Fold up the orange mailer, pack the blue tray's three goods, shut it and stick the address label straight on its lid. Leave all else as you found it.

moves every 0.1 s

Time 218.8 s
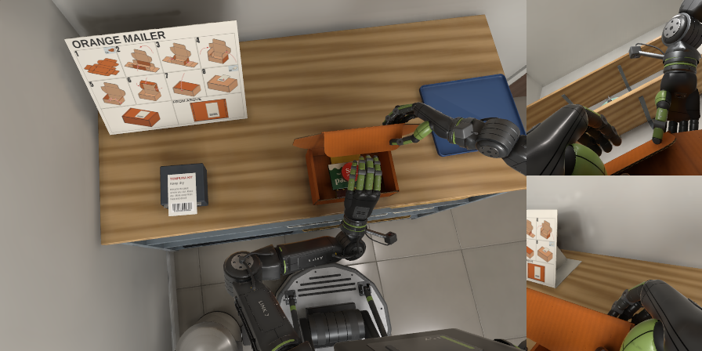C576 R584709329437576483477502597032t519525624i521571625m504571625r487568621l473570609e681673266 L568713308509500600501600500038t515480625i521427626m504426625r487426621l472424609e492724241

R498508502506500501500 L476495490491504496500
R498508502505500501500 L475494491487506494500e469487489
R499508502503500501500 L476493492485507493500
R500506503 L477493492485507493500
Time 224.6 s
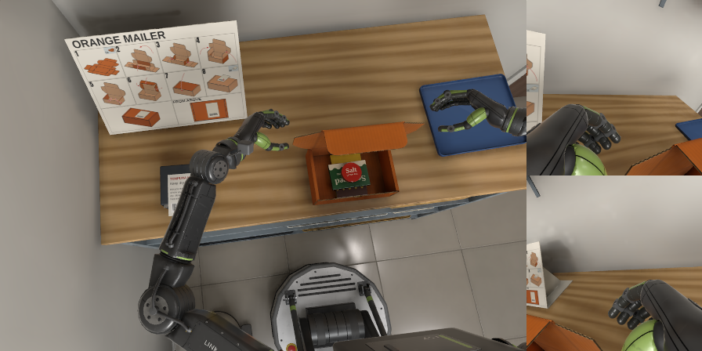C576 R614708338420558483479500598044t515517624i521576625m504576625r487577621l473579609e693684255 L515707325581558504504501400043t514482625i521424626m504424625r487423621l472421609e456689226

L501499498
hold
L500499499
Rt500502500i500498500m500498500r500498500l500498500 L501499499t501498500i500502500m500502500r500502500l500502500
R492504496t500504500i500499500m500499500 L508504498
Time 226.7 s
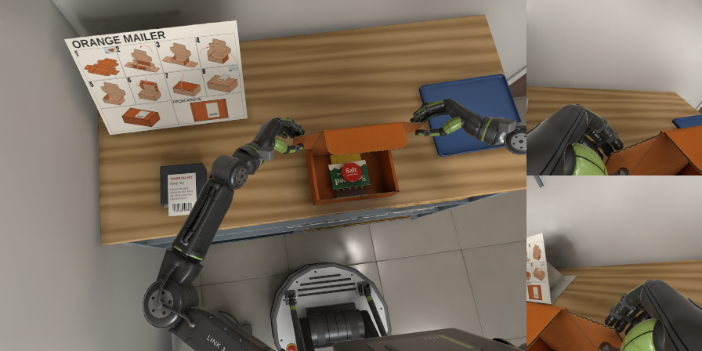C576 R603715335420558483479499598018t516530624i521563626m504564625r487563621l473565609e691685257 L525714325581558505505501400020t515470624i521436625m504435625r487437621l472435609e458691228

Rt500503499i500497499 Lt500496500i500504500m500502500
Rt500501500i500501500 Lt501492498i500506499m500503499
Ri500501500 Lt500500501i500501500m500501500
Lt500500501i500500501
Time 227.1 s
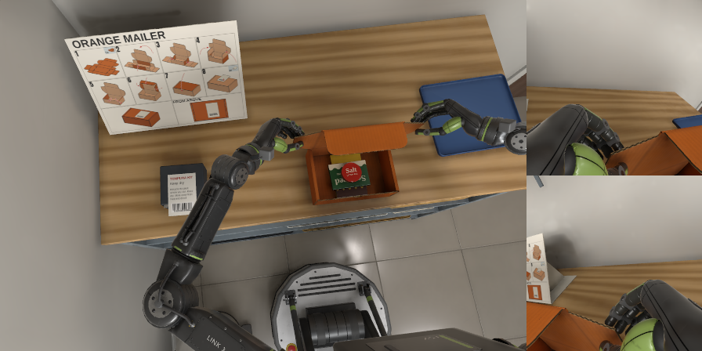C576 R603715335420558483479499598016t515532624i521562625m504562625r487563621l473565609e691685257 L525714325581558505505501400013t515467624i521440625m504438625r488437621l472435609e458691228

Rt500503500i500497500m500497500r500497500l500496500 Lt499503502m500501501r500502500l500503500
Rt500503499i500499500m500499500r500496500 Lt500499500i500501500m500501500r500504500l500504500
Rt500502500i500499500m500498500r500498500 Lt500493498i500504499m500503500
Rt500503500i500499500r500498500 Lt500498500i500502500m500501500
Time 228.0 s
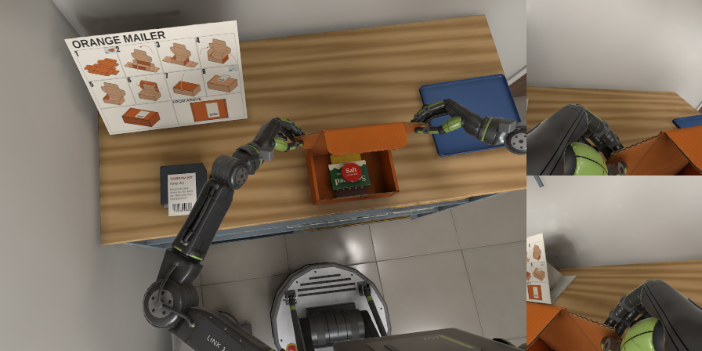C576 R603715335420558483479499598005t516537624i521558625m504557625r487557621l473559609e691685257 L525714325581558505505501400005t515463624i521443625m504441625r487444621l472443609e458691228

Rt499504500i500496500m500495500r500495500l500495500 Lt500496500i500505500r500505500
Rt499504500i500495500m500495500r500496500l500496500 Lt500495500i500505500m500505500l500504500
Rt500499500i500495500m500500499 Lt500499500i500502500m500501500r500504500l500503500
Rt500504498i500499499m500499499r500496500l500497500 Lt501493497i500503498m500501499r500501500
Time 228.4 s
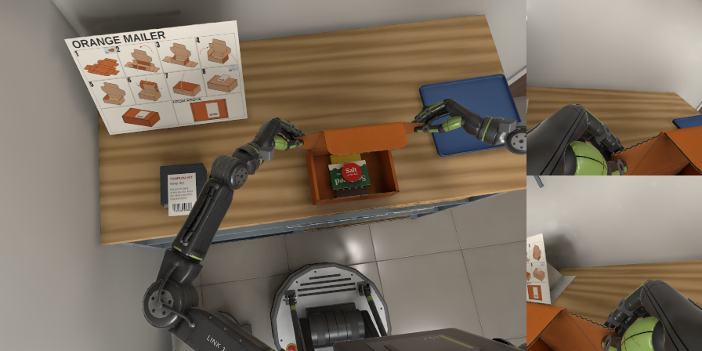C576 R604715335420558483479499598001t515538625i521554626m504554626r487552622l473553609e691685257 L525714325581558505505501400001t515462625i521446626m504446626r487448622l472447609e458691228

Rt501511496i500498498m500498498 Lt501487495i499506497m500502498r500502499
Rt501516494i499496497m500496498r500498500 Lt501484494i499507497r501503499
Rt501516494i499494497r501497499
Rt501515495i499493498 Li500508497m501503499l500501500
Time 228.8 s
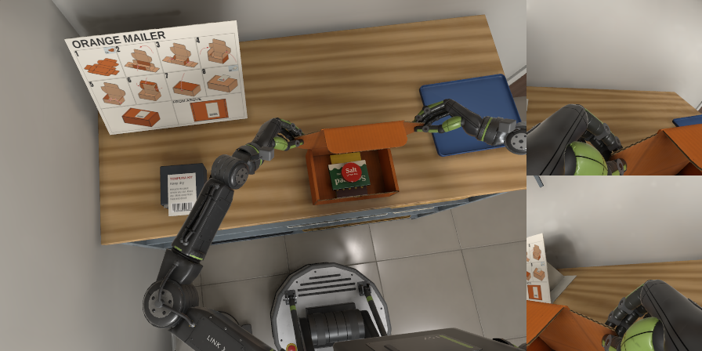C576 R603715335420558483479499598000t515540624i521554625m504553625r487550622l473551609e691685257 L525714325581558505505501400000t515460624i521446626m504446625r488449622l473448609e458691228

R499500495500506500500t501514495 L502499495500494500500
R498500489500513500500 L504500490500487500500
R497500485500515500500m501496499e510473492 L506499486500486500500
R496500487500512501500e505476496 L507499488500488499500
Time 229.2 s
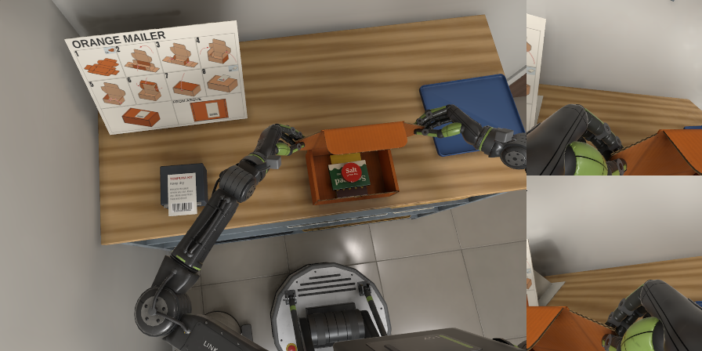C576 R603715333419559496494499600000t515540624i520554625m504553625r487550622l473551609e694678254 L526714322579559517520501402000t515460624i521446625m505447625r488449622l473449609e455688223

R495501489499509501500e503487497 L507499491500490499500
R494501490499509501500 L508500493500491499500e499504497
R493501489499509501500 L509500492500491499500
R493501490499509501500 L510500492500490499500
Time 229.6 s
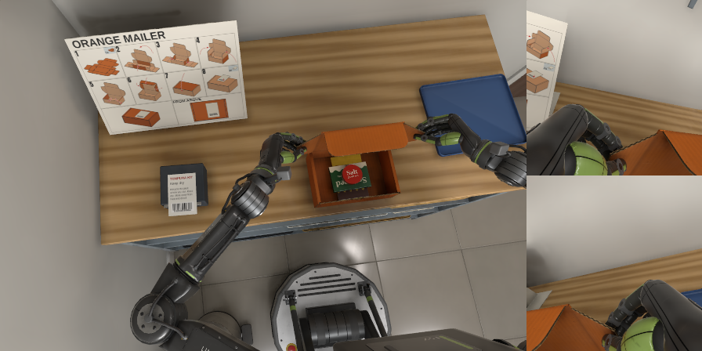C576 R603715329419558508509499600000t515540624i520554625m505553625r488549622l473551609e696677251 L527714319576558529535501406000t515459624i521446625m505447625r488449622l473449609e454688221

R493501491500510500500 L510500493500490499500
R492501491500510500500 L510500493500491499500
R491502491499511501500 L512500493500489499500
R489502488499514501500 L514500491500486499500
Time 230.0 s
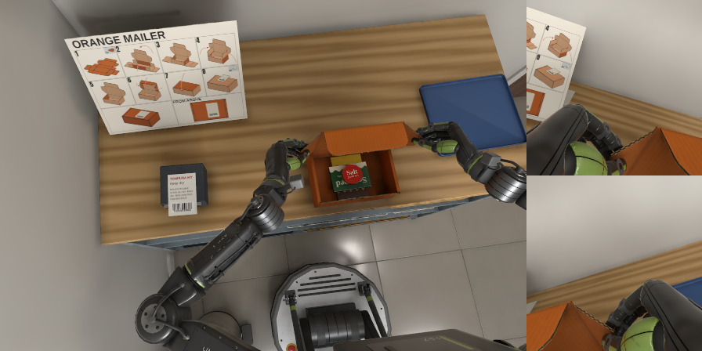C576 R602714327421558521526499597000t516540624i520555626m505552625r488548621l473551609e696683250 L529714317570558542550501414000t515459624i521445626m505447624r488450622l473449609e455693221

R488502487500517500500 L516500490500483499500
R487502488500518500500 L517500491500482499500t501487495m500501500e518517521
R485502489499518501500 L518500493500482500500e523516527
R484503490499518501500e472513526 L519500494500482500500e528518530
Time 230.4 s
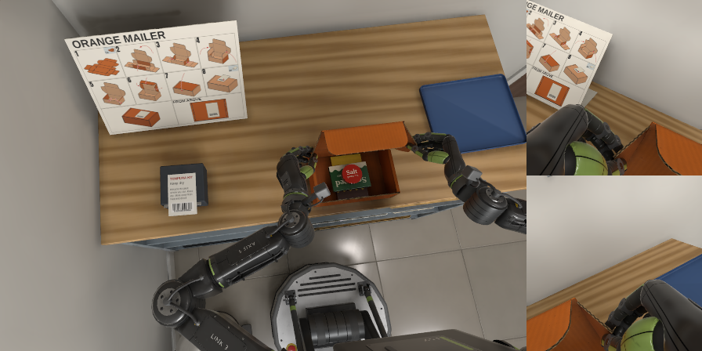C576 R598714322430558542551499586000t517540624i520555626m505552625r488547621l473551609e690689256 L534714314556558559572501431000t516460624i521443626m505447625r488451621l473449609e461700228

R483503491500518500500t499514495i500492497e466513528 L520500495500482499500e533518531
R482503493499518500500e461514529 L520500497500483499500e537516531
R482503495499517501500e458513527 L520500499500483499500e539513531
R482503496499516500500t497514495 L519500501499484499500
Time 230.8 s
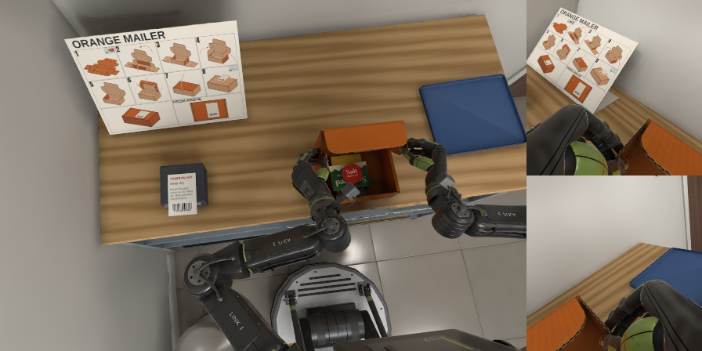C576 R593714321445557561574499568001t518539625i521557626m504554625r488547621l473551609e675694267 L539714314537557574589501454001t518460624i521442627m504445625r488451621l473449609e476707241

R484504494500513500500 L518502498500488500500t498488496i499513496r500501499
R488508490502508499500 L516505492503493501500
R492512485504504498500e483520501 L513510486504497503500
R494516482505501498500e491526494 L510513484505500504500t497488496m500505498r500499500e509518494
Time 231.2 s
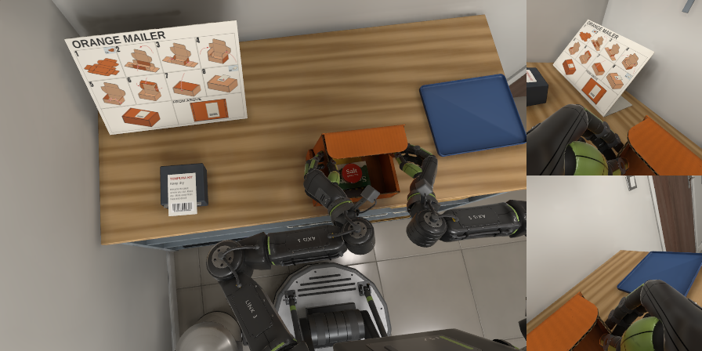C576 R590716317457554572584495554002t517540625i521558626m504554626r488547621l473551609e663700271 L543716311523554581595505470003t518460624i521439627m504444626r488452620l473449609e486711247

R496518483505499498500e496527490 L508516484505501504500e506523487
R497519486505497497500t495513495e500526487 L507518486504502504500e504523484
R498520487505497497500e502525486 L506519488504503504500e501522483
R499521488505497497500e503523485 L505520489504504504500t498487495m500502499e499521481
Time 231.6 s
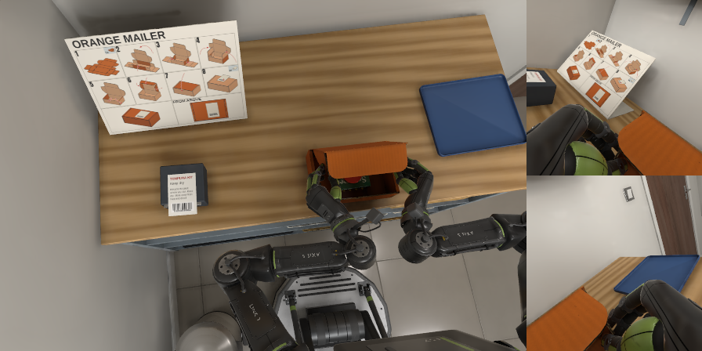C576 R591722311459549577584487553002t516540624i521560627m504554626r488547621l473551609e663711266 L544722304519549585595514471003t517460625i522439628m504446625r488451621l473449609e488721241

R500521490506496496500e506521484 L503520490504504505500e497520479
R501520491506495495500e509519482 L501520491505505506500t498489496m500502499e495517477
R501517493504496496500e508515485 L501517492504505505500e494513481
R499510496502497498500e504507492 L502509496e497506490
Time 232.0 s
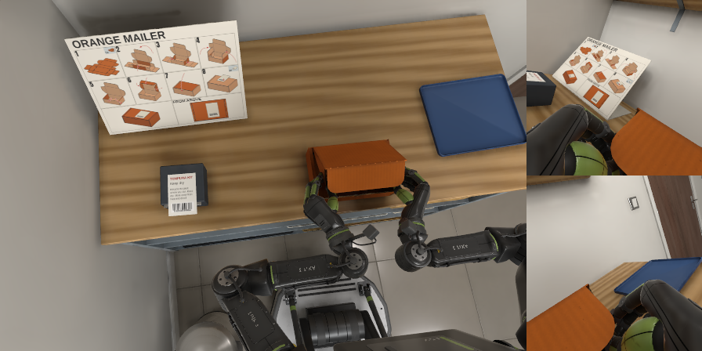C576 R592730307458544579580477555002t515540624i521560627m505553625r488547621l473551609e666719260 L544729301519544588592523468002t516460624i522438628m504448625r488451621l473449609e486728232

R498504499500498499500
hold
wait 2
Lt499494498i499509498m500500499
Rt499512495m500497498 Lt500499500i500501500m500501500
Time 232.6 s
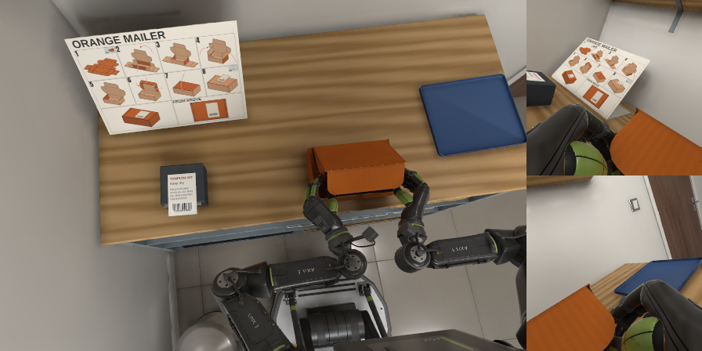C576 R592730307458544580580476555002t515540624i521560627m505553625r488547621l473551609e666719259 L544730300520544588592524468002t516460624i521438628m504447624r488451621l473449609e486728231

Lt500502500i500498500m500498500r500498500l500498500
Lt500504500i500497499m500496500r500495500l500497500
L501501500t499509499i500494498m500490500r500488500l500489500
Lt499515500i500490498m500485501r500486501l500480500
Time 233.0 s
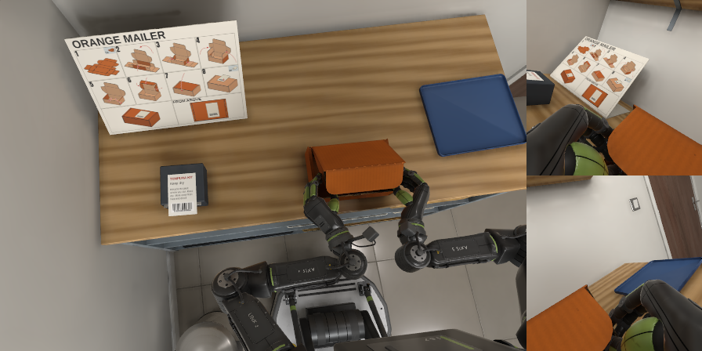C576 R592730307458544579580476555001t515540624i521559627m504553625r488547621l473551609e666719259 L544730301520545587591524467016t516467624i521431627m504440625r488443620l473441610e486728231

Rt498511496i499486495 Lt499511500i500493497l500482499
Li500498497r500491501l500490499
Li500502498
Li500504499r499496500
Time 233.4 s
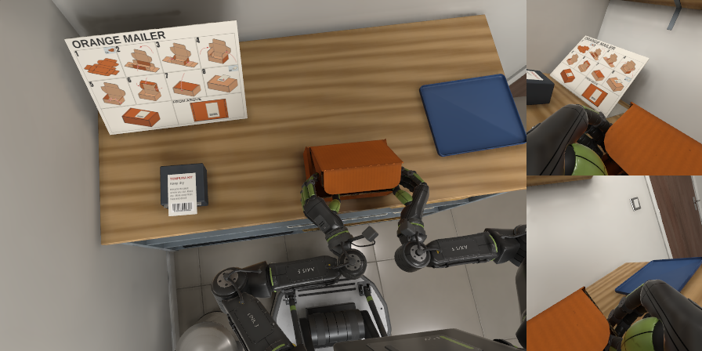C576 R592730307458544579580476556000t515540624i521558626m504553625r488547621l473551609e666719259 L544730301521545587591523466032t515475624i521425624m504431625r488431622l473427609e486728231

Li500505500l500501500
Ri500486495 Li500506500
Li500506501
Ri499488496 Li500506501
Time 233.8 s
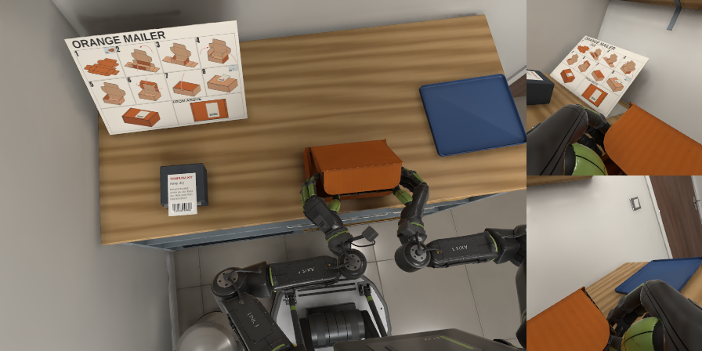C576 R592730307458544579580476556000t515540624i522558626m504553625r488547621l473551609e666719259 L544730301521545587591523466031t515476624i521428625m504431625r487430622l473428609e486728231

L498495493i500506500e499503496
L494488481e497509486
Ri499486494 L490483476499502502500t500511500i500492500m500489500r500489500l500492500e492510478
L487485483496508507500t500513500i501486500m500487500r500487500l500488501e483502478
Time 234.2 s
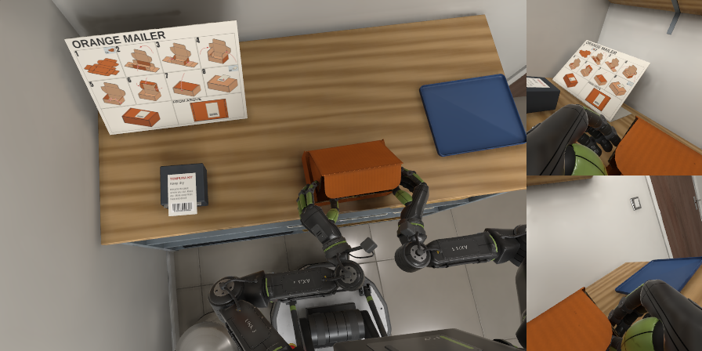C576 R592730307458544579580477556000t515540624i521557626m504552625r488547621l473551609e666719259 L541725293522547585589525463041t515481625i521426625m504425626r487424622l473423609e485731226

L485487492495512511500i501486500e472488485
L484489496494513511500i500494500l500495500
L486489500494513511500
L488488506494513511500i500501500
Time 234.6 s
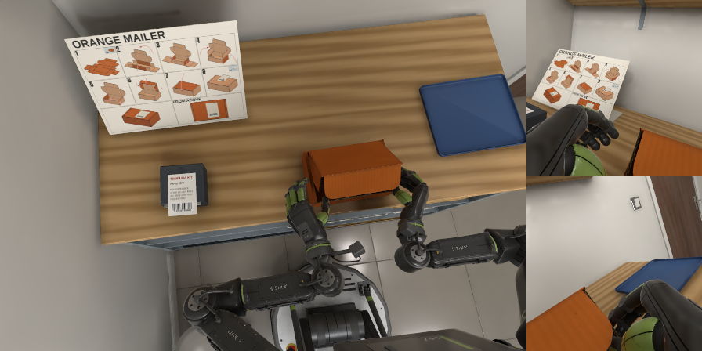C576 R592731307458544579579477556000t515540624i521557626m504552624r488547621l473551609e666719259 L535721292529559575575534443056t515488624i521417625m504418626r487418622l473416609e472723221

L488487510494513511500i500501500
L487487510493513511500
Rt500512497m500499500 L487486508493513511500
L490484505494514511500
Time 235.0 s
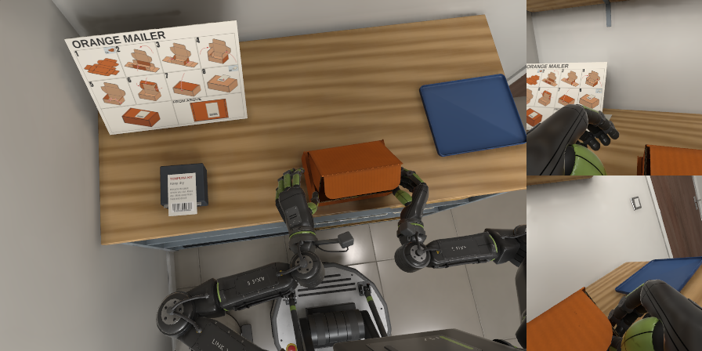C576 R591731307458544579579477556000t515540624i521557626m504552625r488547621l473551609e666719259 L530716296532572561556538426056t515489624i521418625m504418626r487418622l473415609e460709219

L495484501494514511500
L502486497493513511500
L508488498493513511500e496479509
L510490501494513511500e499482512
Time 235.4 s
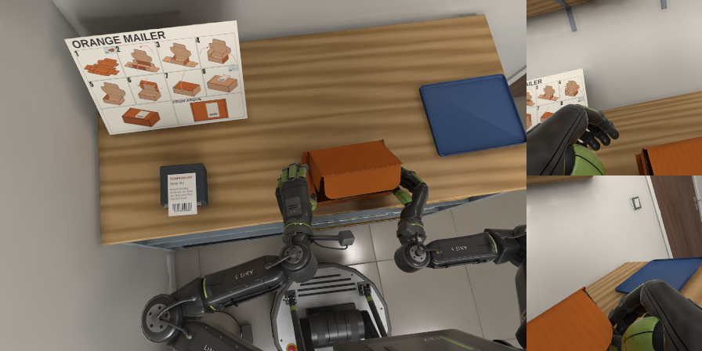C576 R591731307458544579579476556000t515541625i521558626m504553625r488547621l473551609e666719259 L531711296531583547533537413056t515489624i521418625m504418626r487418622l473415609e456698220

L512492505494513510500e503486515
L513493509493513510500
L514493511493513511500
L515495510494514511500
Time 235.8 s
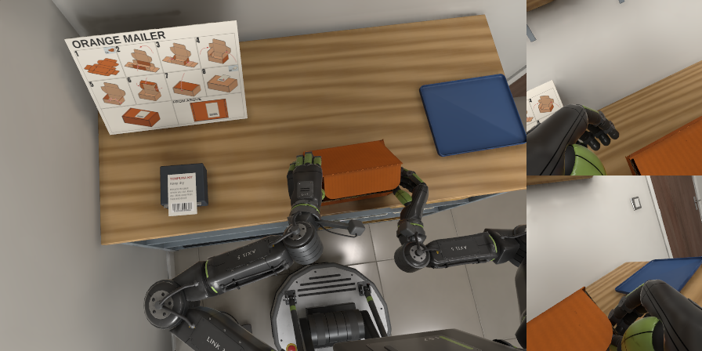C576 R591731307458545579579476556000t515541625i521558626m504553625r488547621l473551609e666719259 L536709300525592532509530405056t515489624i521418625m504418626r487418622l473415609e458692228

L516497509494513511500
L517498508494513511500
L517499508494513511500
L517501507494513511500
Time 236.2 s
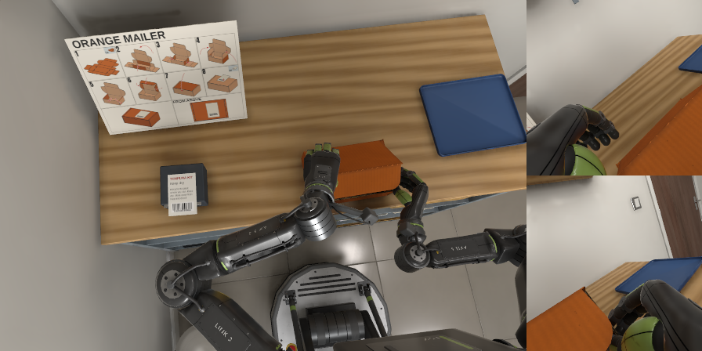C576 R591731307458545579579476556000t515541625i521558626m504553625r488547621l473551609e666719259 L543709303514597518485520403056t515489624i521418625m504418626r487418622l473415609e464688238

L518502505494513511500
L518502505494512510500
L518503504495509508500
L517503503498505504500
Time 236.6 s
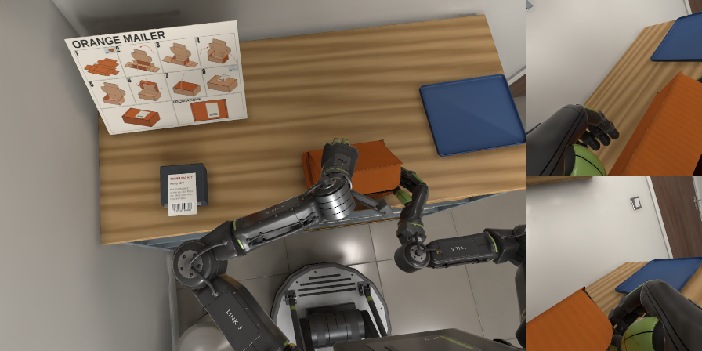C576 R591731307458545579579476556000t515540625i521558626m504553625r488547621l473551609e666719259 L551711305503600508467508406056t515489624i521418625m504418626r487418622l473415609e473685247

R500500499 L513503502
hold
hold
hold
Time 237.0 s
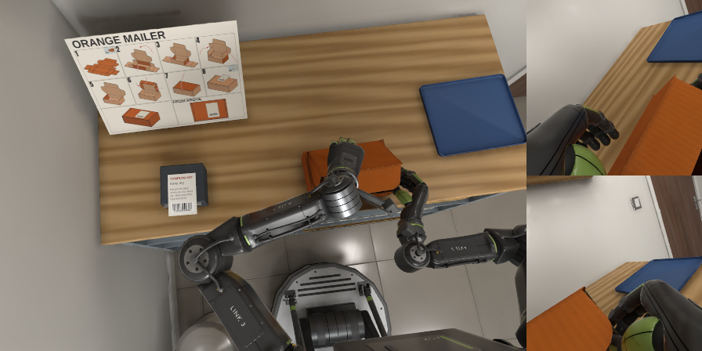C576 R591731307458544579579476556000t515541625i521558626m504553625r488547621l473551609e666719259 L553711306503600508467508406056t515489624i521418625m504418626r487418622l473415609e475685250

hold
Lt499500500
hold
L500499500
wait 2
L507501501t499499500
L513504502
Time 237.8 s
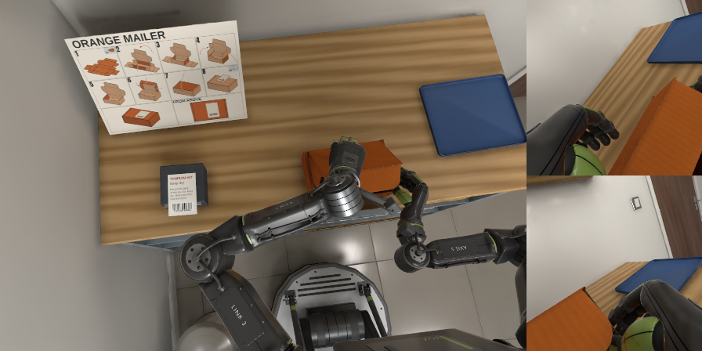C576 R591731307458545579579476556000t515541625i521558626m504553625r488547621l473551609e666719259 L555712307503600508467509406058t514491624i521418625m504418626r487418622l473415609e476685250

L511507496
Rt500508497i499490497 L506510490t501497500
Rt500503499i500497499m500499500 L504511487t501497500e499504498
Rt500499500i500501500m500501500r500501500l500501500 L503510488t501497500
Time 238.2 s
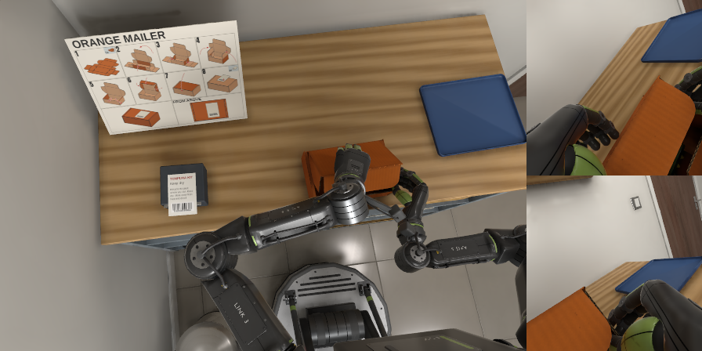C576 R591731307458545579579476556001t515540625i521559626m504553625r488547621l473551609e666719259 L558716303502600508467509406056t515488624i521418625m504418626r487418622l473415609e478687251

Rt500497500i500503500m500503500r500504500l500504500 L502505492
Rt500495500i500505500m500506500r500506500l500506500
Rt500484499i500515499m500515500r500519501l500516500 Lt501500500
R502497497t500487499i500512499r500516501l500516500 Lt500501500
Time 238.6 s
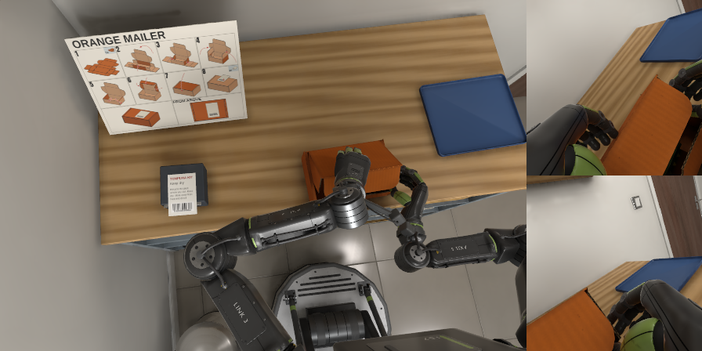C576 R591731307457545579579476556022t515529624i521569625m504564625r488561622l473563610e666719259 L558717302503600509467509406055t515488624i521416625m504418626r487418622l473415609e477688251

R508490487t500491500i500504500r500510500l500511500e507506491 Lt500501500i500502500
R514484478500499499500r500506500l500506500e513511482
R516488483497494496500e524505479
R516494493494488493500e533495478 Li501503500
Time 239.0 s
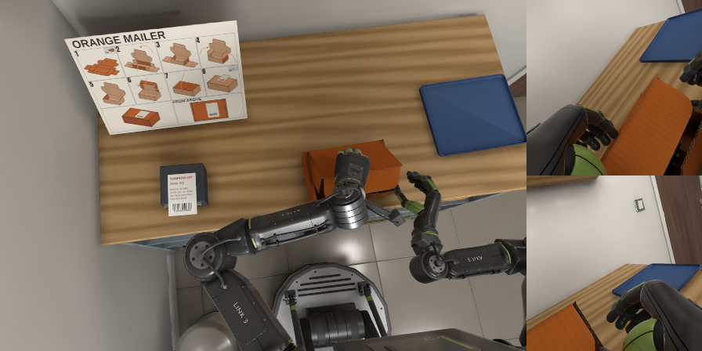C576 R597727300454550574574475562031t515524625i521570626m504569625r488569622l473572610e672721253 L558717302503600509467509406056t515488624i520416625m504418626r487418622l473415609e477688251

R515497498493486492500
R514498499493485491500
R513497501494485491500
R512497503493485491500
